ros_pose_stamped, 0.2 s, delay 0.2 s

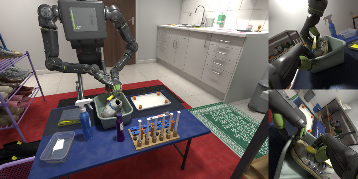R 330 109 132, 27 0 -96, 23 97 6, 16, tips 13 32 124, 19 63 125, 4 62 124, -13 61 121, -27 59 109. L 248 130 95, 52 -24 -82, -85 -10 -51, 0, tips 16 -40 123, 22 -54 125, 5 -57 125, -12 -60 121, -27 -75 109. Base. Camera 1190 -15 631, -84 28 -47, 32 95 0
right_pose: {position: {x: 0.3304, y: 0.1090, z: 0.1324}, orientation: {x: 0.119, y: 0.983, z: 0.016, w: 0.137}}
right_gripper: {position: 0.0160}
right_thumb: {thumb_x: 0.0132, thumb_y: 0.0316, thumb_z: 0.1237}
right_index: {index_x: 0.0187, index_y: 0.0630, index_z: 0.1246}
right_middle: {middle_x: 0.0044, middle_y: 0.0622, middle_z: 0.1243}
right_ring: {ring_x: -0.0127, ring_y: 0.0614, ring_z: 0.1211}
right_little: {little_x: -0.0269, little_y: 0.0589, little_z: 0.1088}
left_pose: {position: {x: 0.2484, y: 0.1296, z: 0.0949}, orientation: {x: -0.686, y: 0.663, z: -0.284, w: 0.097}}
left_gripper: {position: 0.0002}
left_thumb: {thumb_x: 0.0158, thumb_y: -0.0404, thumb_z: 0.1235}
left_index: {index_x: 0.0216, index_y: -0.0541, index_z: 0.1248}
left_middle: {middle_x: 0.0045, middle_y: -0.0571, middle_z: 0.1254}
left_ring: {ring_x: -0.0120, ring_y: -0.0603, ring_z: 0.1211}
left_little: {little_x: -0.0270, little_y: -0.0745, little_z: 0.1089}
base: {forward: 0.0000, left: 0.0000, turn_left: 0.000}

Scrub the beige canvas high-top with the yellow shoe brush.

right_pose: {position: {x: 0.3596, y: 0.0993, z: 0.1365}, orientation: {x: 0.119, y: 0.984, z: 0.017, w: 0.135}}
right_gripper: {position: 0.0007}
right_thumb: {thumb_x: 0.0194, thumb_y: 0.0725, thumb_z: 0.1025}
right_index: {index_x: 0.0204, index_y: 0.0404, index_z: 0.1146}
right_middle: {middle_x: 0.0048, middle_y: 0.0518, middle_z: 0.1199}
right_ring: {ring_x: -0.0120, ring_y: 0.0553, ring_z: 0.1198}
right_little: {little_x: -0.0270, little_y: 0.0588, little_z: 0.1088}
left_pose: {position: {x: 0.2489, y: 0.1298, z: 0.0950}, orientation: {x: -0.688, y: 0.660, z: -0.285, w: 0.097}}
left_gripper: {position: 0.0000}
left_thumb: {thumb_x: 0.0203, thumb_y: -0.0628, thumb_z: 0.1134}
left_index: {index_x: 0.0202, index_y: -0.0417, index_z: 0.1190}
left_middle: {middle_x: 0.0042, middle_y: -0.0485, middle_z: 0.1208}
left_ring: {ring_x: -0.0116, ring_y: -0.0581, ring_z: 0.1203}
left_little: {little_x: -0.0280, little_y: -0.0729, little_z: 0.1090}
